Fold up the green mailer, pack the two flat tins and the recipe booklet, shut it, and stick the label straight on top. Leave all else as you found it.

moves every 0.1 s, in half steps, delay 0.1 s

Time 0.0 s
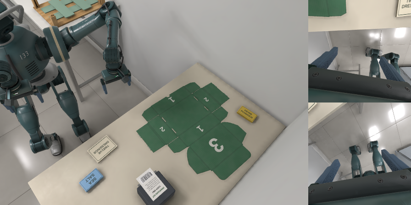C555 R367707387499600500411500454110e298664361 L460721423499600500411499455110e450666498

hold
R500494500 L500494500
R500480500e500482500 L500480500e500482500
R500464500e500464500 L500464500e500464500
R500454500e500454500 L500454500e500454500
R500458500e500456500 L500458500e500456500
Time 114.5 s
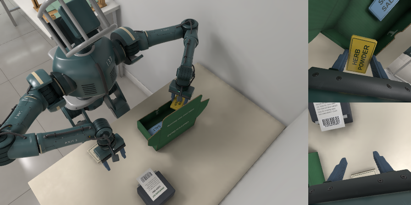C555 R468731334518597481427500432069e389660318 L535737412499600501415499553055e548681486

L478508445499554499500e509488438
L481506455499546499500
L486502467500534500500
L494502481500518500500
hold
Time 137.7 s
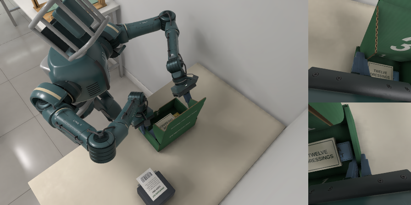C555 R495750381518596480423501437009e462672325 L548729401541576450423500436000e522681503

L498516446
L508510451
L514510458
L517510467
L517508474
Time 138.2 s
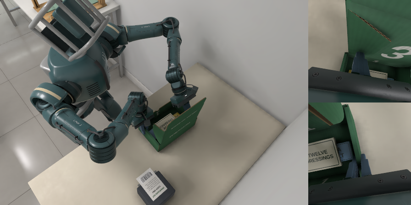C555 R495750381518596480423501437009e462672325 L549732389541576450423500436000e525682492

L514508483
L509502495
R500530500 L494500521
R500526500499500504521 L484494543e491490545
R499522498 L487492560e485488561
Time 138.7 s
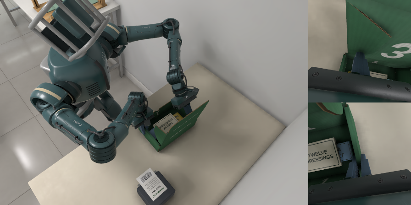C555 R495750381518596480423501437009e462672325 L548732392541576450423500437000e524682494

R499516498 L497492570
R502492499 L509490575
R499480503 L517490576
R500470500499500498500 L528492569502502506500
R504456499497500497470 L531492559504506513500
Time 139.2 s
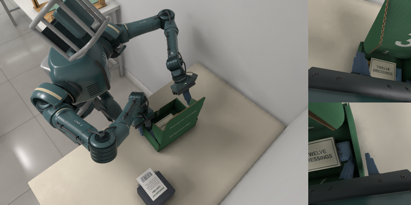C555 R495748381517596480423500437030e462671325 L551730411539577450422499437000e518682513

R506432498495500497500e489458504 L530488541505508522500
R511408503e483444507 L527486525504512528500
R521398508503500501500 L523486514506512532500
R529398514506502505500 L521486506506512534500
R533400517509502508500 L521490500508512533500e520490456
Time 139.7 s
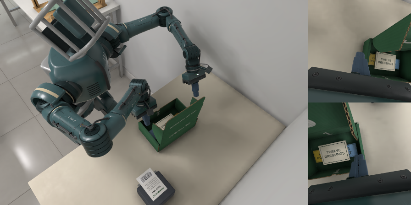C555 R500724383517596480422500437000e458659327 L558726418514586451419481444000e518681512

R535400518509500508500 L523492493508510533500
R538402515509500508500 L522494485508508533500
R541404512509500510500 L523498478511506534500
R547404510511500509500 L524500476511506534500
R552408507511500507500 L523500474510504532500
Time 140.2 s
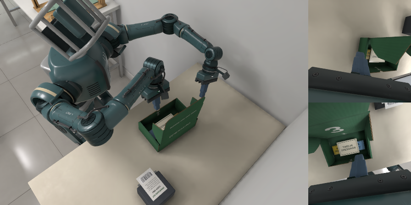C555 R510697386509599489423500437000e459652334 L564724413482589459424461448000e524680492

R557414501511500507500e515478548 L522500476509502531500
R563422495511500509500e519482555 L519500480508502527500
R573450477511502507500e527498552 L511502488505502515500
R580480462508502506500e532514551 L505502496
R571500459506500505500e531520545
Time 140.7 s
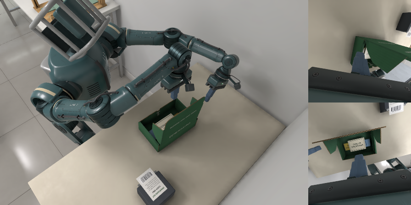C555 R528681382501600498423500437000e466650347 L567724409464586465431450448000e525682471

R554506466505500503500
R531506480
R512504492
hold
hold
